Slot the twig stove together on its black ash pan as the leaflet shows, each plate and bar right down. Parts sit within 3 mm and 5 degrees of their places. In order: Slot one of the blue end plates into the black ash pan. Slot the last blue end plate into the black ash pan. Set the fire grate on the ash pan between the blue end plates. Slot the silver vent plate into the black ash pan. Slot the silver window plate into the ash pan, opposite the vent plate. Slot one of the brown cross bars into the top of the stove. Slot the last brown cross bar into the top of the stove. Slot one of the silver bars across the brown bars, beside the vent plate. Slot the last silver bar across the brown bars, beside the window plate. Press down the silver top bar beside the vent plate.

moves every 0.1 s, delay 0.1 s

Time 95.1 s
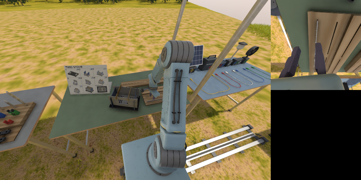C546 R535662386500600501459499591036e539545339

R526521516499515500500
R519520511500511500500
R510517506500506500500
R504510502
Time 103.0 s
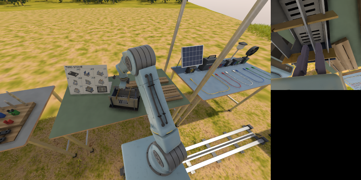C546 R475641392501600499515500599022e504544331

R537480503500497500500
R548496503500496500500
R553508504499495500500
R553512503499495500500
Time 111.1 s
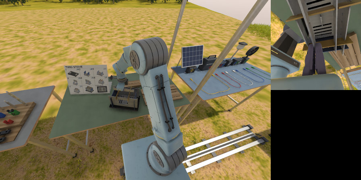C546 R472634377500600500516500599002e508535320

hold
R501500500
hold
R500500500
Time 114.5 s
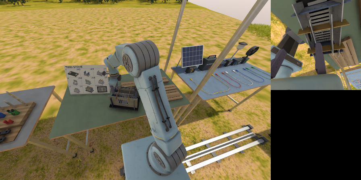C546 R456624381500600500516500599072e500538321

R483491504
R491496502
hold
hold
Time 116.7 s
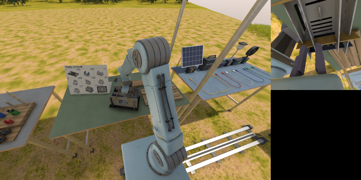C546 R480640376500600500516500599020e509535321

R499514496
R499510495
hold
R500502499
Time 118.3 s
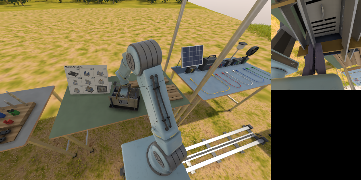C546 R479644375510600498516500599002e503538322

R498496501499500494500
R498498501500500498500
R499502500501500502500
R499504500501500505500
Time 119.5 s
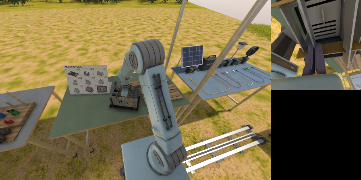C546 R478646375500600500516500599002e506538324

R500505500
R501503500
R501500500
hold
hold
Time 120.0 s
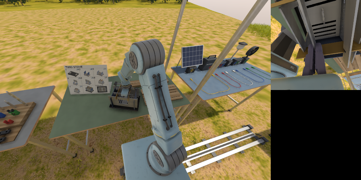C546 R479646375500600500516500599002e507537323

R501500500500500500510
hold
hold
hold
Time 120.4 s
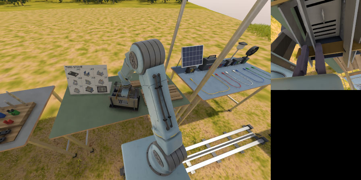C546 R479646375500600500516500599016e507538323

hold
R500500502
R501498504500500500540
R501490504500500500540
R500481502500500500540e508494493
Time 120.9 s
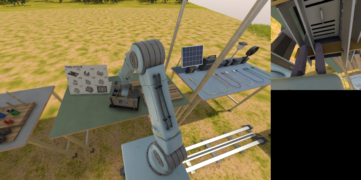C546 R479644376500600500516500599029e507537323

R496472501500500500540
R491468502500500500529
R480471504
R471477506
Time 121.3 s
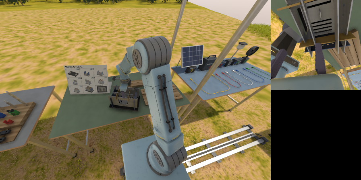C546 R475631377500600500516500599072e509534319

R465482508
R463485508
R465487508
R466488508
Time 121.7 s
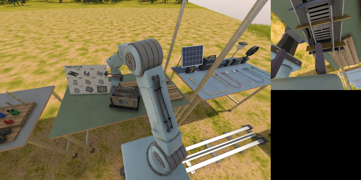C546 R462625380500600500516500599072e504536319

R474490506
R483493504
R492497502
hold
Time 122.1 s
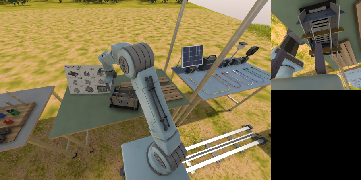C546 R451621382500600500516500599072e498540322

R500500500
hold
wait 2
R510504502500500500460
R522509504500500500460
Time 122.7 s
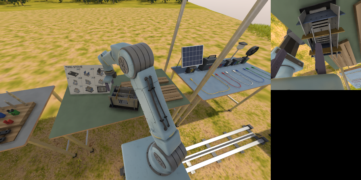C546 R451621382500600500516500599072e498540322

R532514505500500500460
R538517506
R541517507
R540517507e519498508
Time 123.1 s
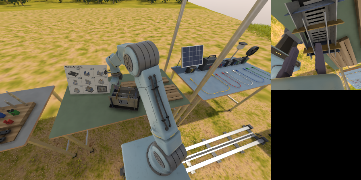C546 R464627384500600500516500599034e503538323

R538519507
R534520506500499500500
R519519503
R507519501
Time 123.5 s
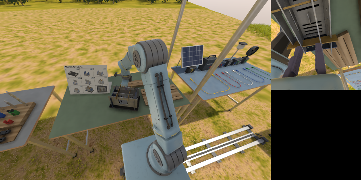C546 R481636388500600500515500599031e510539327

R501520500
R500518500
R499511500
R499504500
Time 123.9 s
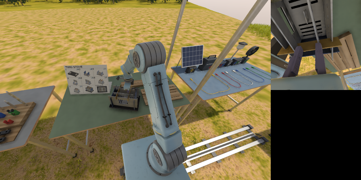C546 R482643388500600500515500599031e509541329

R499497500
R499487500499500500540
R494475499500500500540
R488468498500500500539
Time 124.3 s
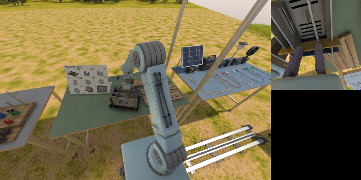C546 R482641388500600500515500599033e510540328

R476473495
R467480494500501500500
R462485493
R461486493
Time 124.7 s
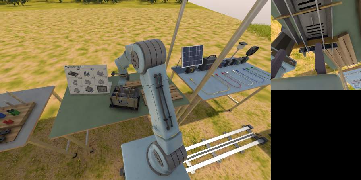C546 R471628385500600500516500599072e505538323

R462486493
R464487493
R472490494
R481493496
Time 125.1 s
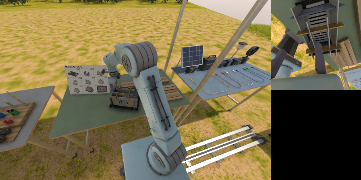C546 R456623382500600500516500599072e500539322

R492497499
R498499500
R500500500
hold
hold
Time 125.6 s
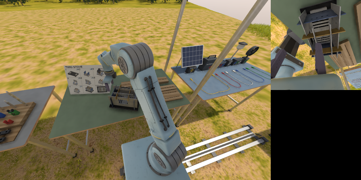C546 R451621381500600500516500599072e498540321

hold
R510503504501499500500
R521507508502498500500e512497504
R534512513502497499500
R543515516502496499500
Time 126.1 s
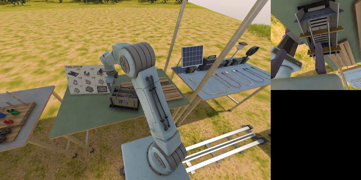C546 R456623383500600501514499599072e500539322

R547516519502495500500
R547516520502495500500
R546517522502495500500
R545517523503494500460
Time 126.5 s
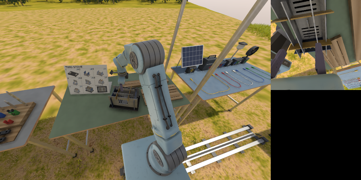C546 R477630392500600505506495600072e510539327

R545516524503494500460
R544516525503495499460
R542517527502495499460e522511520
R541517529502495500460
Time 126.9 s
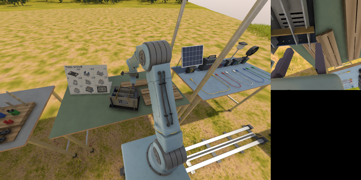C546 R497638403500600509498491600040e519542335

R540517533503495500468
R538517535503495500500
R535517536503495500500
R533519536503495500500
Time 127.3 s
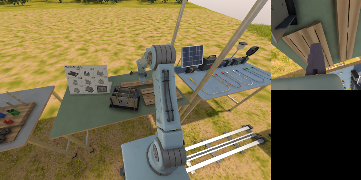C546 R512644416499599512491488599000e526548343

R528524533502495500500
R524529530502496500500
R520533525502497500500
R515536518502498501500
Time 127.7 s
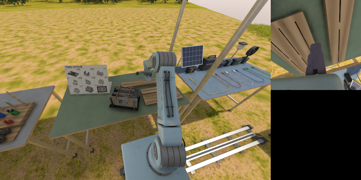C546 R524654431498599515484485598000e533560354

R510538511
R507537507501499500500
R503530504
R501522502
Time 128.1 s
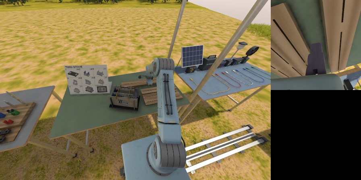C546 R530672437497599517482483597000e537574362

R500512500
hold
hold
hold
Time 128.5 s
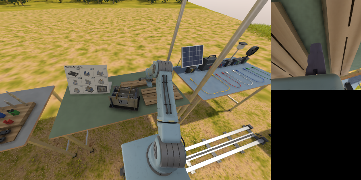C546 R530676437497598517482482597000e537576363

R500509503
R499518507e503517508
R499521511
R499516513
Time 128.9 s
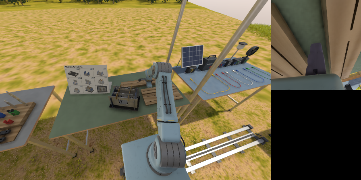C546 R529683440497598517482483597000e537582366

R498508512
R497503512
R497500515
R496500519501500500500
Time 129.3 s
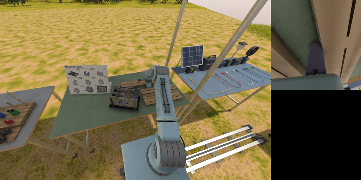C546 R529685445497599517482483597000e536589369

R496500521
R496499520501500500500
R496500521
R496500521501500500500
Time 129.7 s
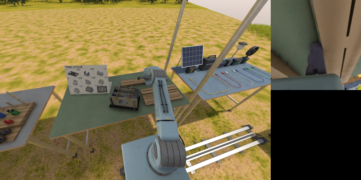C546 R527685453497598517482482597000e534598371

R497500519
R497500517501500500500
R498500511
hold
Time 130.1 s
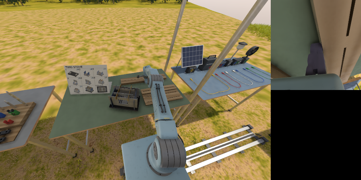C546 R526685460497598518482482597000e532609373

R500501501501500500500
hold
hold
R501492496
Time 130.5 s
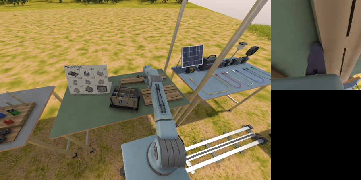C546 R526685460497598519482481597000e532609373

R502483492499500500500
R503474489
R503471487498500500540
R503465483496500499540
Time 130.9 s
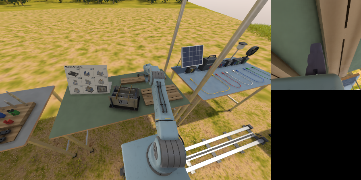C546 R527677456497598518482482597000e533599371

R503461480494500499540
R503459478493500499540
R504458477493500499540
R504459478493500499539
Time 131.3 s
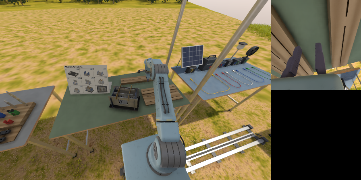C546 R528658446498600509482491598047e533579365

R504462480493500499500
R503470484494500499500
R501481490496500499500e502490494
R500492495
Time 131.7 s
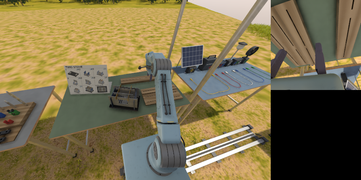C546 R529645440499600501481499598072e533572361

R501497498
hold
hold
hold
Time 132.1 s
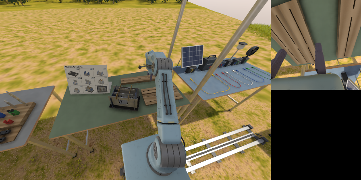C546 R530644439500600500481500598072e534570360

hold
hold
hold
hold
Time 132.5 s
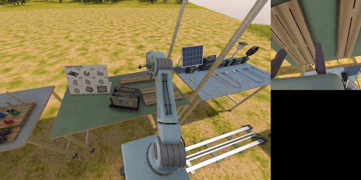C546 R530644439500600500481500598072e534570360

hold
hold
hold
hold
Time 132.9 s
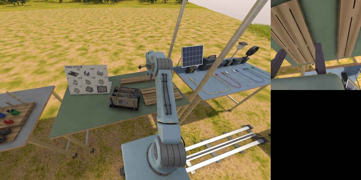C546 R530644439500600500481500598072e534570360

done
